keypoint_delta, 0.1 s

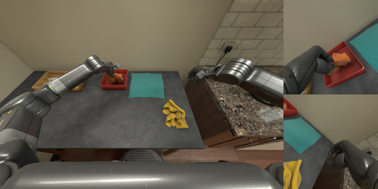R 287 391 388, -2 99 14, -13 -14 98, 22, tips 15 29 124, 21 65 125, 4 65 125, -13 65 122, -28 67 109. L -215 462 534, 0 99 16, 0 16 -99, 0, tips 15 -36 124, 21 -51 126, 2 -50 125, -13 -47 122, -28 -49 110. Base. Head 0 53. Camera 594, 0 80 60, 100 0 0

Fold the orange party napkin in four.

R500500500501501495499499504t500500500i500501501r500500500l500500500 L500507491499500498499501498t504464482i498521490m503510495r500500500l500500500 B500500500
